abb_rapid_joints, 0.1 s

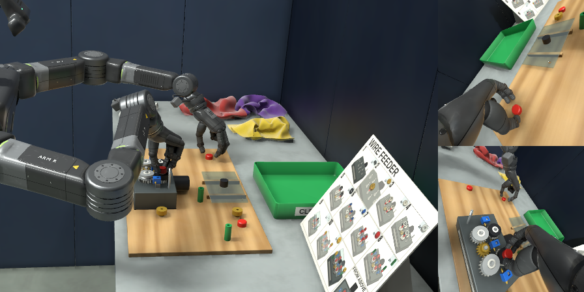R joints 91 28 -72 110 63 -78 42, 498 -2 102, 0 0 -100, 80 60 0, 16, tips 15 31 124, 24 63 125, 7 61 125, -10 43 56, -22 41 51. L joints 100 44 -94 67 99 -50 -12, 675 262 38, 0 0 -100, -84 54 0, 35, tips 15 -23 124, 24 -73 125, 6 -73 125, -10 -40 65, -21 -39 58. Torso joints 182. Base. Camera 340 -1445 762, 19 91 -38, 98 -18 8
T_ROB_R: MoveAbsJ [91.5,28.4,-72.1,110.0,63.1,-77.9,42.5], vmax, fine, tool0;
T_ROB_R: g_MoveTo 16.2;
T_ROB_R: Set_thumb [15.4,31.1,124.3];
T_ROB_R: Set_index [23.6,63.0,125.3];
T_ROB_R: Set_middle [6.6,61.5,125.0];
T_ROB_R: Set_ring [-9.9,43.3,55.7];
T_ROB_R: Set_little [-21.9,41.5,50.8];
T_ROB_L: MoveAbsJ [99.6,43.6,-94.0,67.5,98.8,-49.8,-12.0], vmax, fine, tool0;
T_ROB_L: g_MoveTo 35.0;
T_ROB_L: Set_thumb [15.4,-23.3,123.6];
T_ROB_L: Set_index [23.6,-73.4,125.1];
T_ROB_L: Set_middle [6.5,-73.2,124.8];
T_ROB_L: Set_ring [-10.0,-40.0,64.9];
T_ROB_L: Set_little [-21.1,-38.9,58.4];
Set_torso [182.0];
Set_base [0.0,0.0,0.0];

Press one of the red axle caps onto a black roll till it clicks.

T_ROB_R: g_MoveTo 1.3;
T_ROB_R: Set_thumb [17.0,48.6,118.5];
T_ROB_R: Set_index [22.8,55.1,123.1];
T_ROB_R: Set_middle [6.2,53.6,121.6];
T_ROB_R: Set_ring [-10.2,42.7,56.0];
T_ROB_R: Set_little [-21.4,41.5,51.1];
T_ROB_L: MoveAbsJ [99.3,43.6,-93.9,67.3,98.8,-49.6,-12.2], vmax, fine, tool0;
T_ROB_L: g_MoveTo 34.7;
T_ROB_L: Set_thumb [15.4,-21.4,124.6];
T_ROB_L: Set_index [23.6,-71.5,125.6];
T_ROB_L: Set_middle [6.5,-72.3,125.8];
T_ROB_L: Set_ring [-10.0,-40.0,65.9];
T_ROB_L: Set_little [-20.6,-38.9,59.4];
Set_base [0.0,0.1,0.0];
